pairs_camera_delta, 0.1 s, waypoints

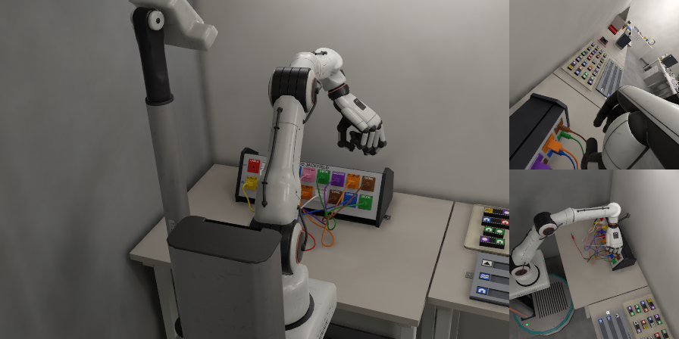R 314 -48 1902, -7 88 47, 89 27 -37, 13, tips 24 42 155, 24 91 157, 9 62 105, -14 57 94, -30 56 85. Base. Camera 1178, -7 -87 -50

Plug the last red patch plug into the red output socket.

position x=-2 y=+1 z=+1 rotation rx=-0.8 ry=+0.4 rz=-0.5 grip=-1 thumb thumb_x=+0 thumb_y=+0 thumb_z=+0 index index_x=+0 index_y=-1 index_z=+0 middle middle_x=+0 middle_y=+1 middle_z=+1 ring ring_x=+0 ring_y=+0 ring_z=+0 little little_x=+0 little_y=+0 little_z=+0 | base forward=+0 left=+40 turn_left=+0.1
